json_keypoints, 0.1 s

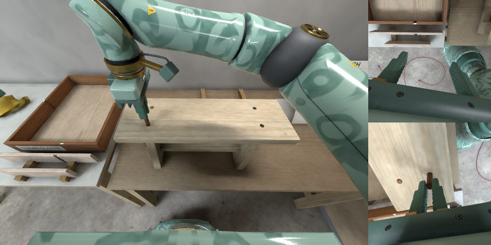R 400 109 1059, 0 0 -100, -100 1 0, 10. L 368 405 1161, 1 0 -100, -22 -97 0, 77. Base. Head 0 52. Camera 157 1 1327, 61 0 -79, 0 -100 0
{"right": {"points": [399.9, 108.7, 1178.9, 415.7, 108.6, 1059.0, 385.3, 108.9, 1058.9]}, "left": {"points": [366.4, 405.4, 1281.1, 357.3, 357.7, 1161.1, 379.0, 452.3, 1161.1]}, "base": [0.0, 0.0, 0.000], "head": [0.002, 0.908]}

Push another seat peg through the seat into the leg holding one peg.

{"right": {"points": [400.5, 108.4, 1170.4, 411.0, 108.8, 1050.5, 391.0, 109.0, 1050.4]}, "left": {"points": [366.4, 404.8, 1281.2, 357.3, 357.2, 1161.2, 379.0, 451.7, 1161.3]}}
